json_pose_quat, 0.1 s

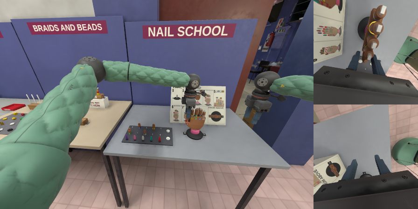R 811 -265 182, 0 0 -100, -97 -25 0, 53. L 783 65 155, 1 0 -100, -96 -28 -1, 34. Camera 144 31 521, 84 32 -44, 35 -94 0
{"right": {"position": [0.811, -0.265, 0.182], "rotation": [0.001, -0.791, 0.612, -0.002], "gripper": 0.053}, "left": {"position": [0.783, 0.065, 0.155], "rotation": [0.002, -0.801, 0.599, -0.002], "gripper": 0.034}}

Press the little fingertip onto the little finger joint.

{"right": {"position": [0.811, -0.265, 0.181]}, "left": {"position": [0.783, 0.064, 0.155], "rotation": [0.001, -0.801, 0.599, -0.001]}}
